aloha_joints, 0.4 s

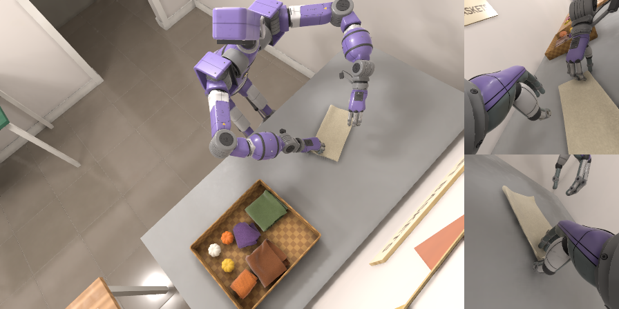R joints 121 53 -121 107 68 -17 16, 512 -123 18, 8 11 -99, 62 77 13, 35, tips 15 23 124, 21 73 125, 4 74 125, -12 70 122. L joints 121 41 -103 88 120 -29 -39, 599 47 133, 16 -23 -96, -38 88 -28, 38, tips 15 -21 124, 21 -73 126, 4 -73 125, -12 -74 122. Torso joints 389. Base. Camera 775 -685 1311, -40 22 -89, 77 61 -19
[2.117, 0.716, -1.806, 1.541, 2.093, -0.501, -0.682, 0.39, 0.015, -0.021, 0.124, 0.021, -0.073, 0.126, 0.004, -0.073, 0.125, -0.012, -0.074, 0.122, 2.107, 0.925, -2.113, 1.875, 1.190, -0.295, 0.277, 0.37, 0.015, 0.023, 0.124, 0.021, 0.073, 0.125, 0.004, 0.074, 0.125, -0.012, 0.070, 0.122, 0.389, 0.000, 0.000, 0.000]

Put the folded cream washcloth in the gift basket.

[2.116, 0.714, -1.806, 1.539, 2.093, -0.501, -0.682, 0.39, 0.015, -0.021, 0.124, 0.021, -0.073, 0.126, 0.004, -0.073, 0.125, -0.012, -0.074, 0.122, 2.085, 0.938, -2.102, 1.875, 1.167, -0.265, 0.284, 0.11, 0.016, 0.042, 0.120, 0.020, 0.061, 0.123, 0.004, 0.066, 0.124, -0.012, 0.067, 0.122, 0.389, 0.000, 0.000, 0.000]
